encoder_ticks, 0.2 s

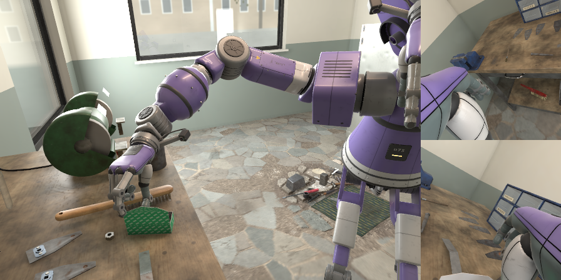R joints -4 120 -5 74 -136 -31 -101, 607 -498 981, 45 21 -87, 87 12 48, 40, tips 15 9 116, 15 84 116, 6 43 75, -10 40 66. L joints 145 8 -65 104 81 -115 91, 414 -70 1165, 0 0 -100, -100 0 0, 96, tips 15 12 123, 21 -106 124, 4 -106 125, -13 -107 122. Torso joints 352. Camera 907 -164 1291, -82 -43 -37, -45 89 -6
2006,3419,1992,2889,506,1694,900,40,15,9,116,15,84,116,6,43,75,-10,40,66,3699,2137,1308,3229,2972,739,3085,96,15,12,123,21,-106,124,4,-106,125,-13,-107,122,352

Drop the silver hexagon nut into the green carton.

1975,3428,2019,2876,515,1697,901,40,15,9,116,15,85,116,6,43,75,-10,40,66,3699,2137,1308,3229,2972,739,3085,96,15,12,123,21,-106,124,4,-106,125,-13,-107,122,352
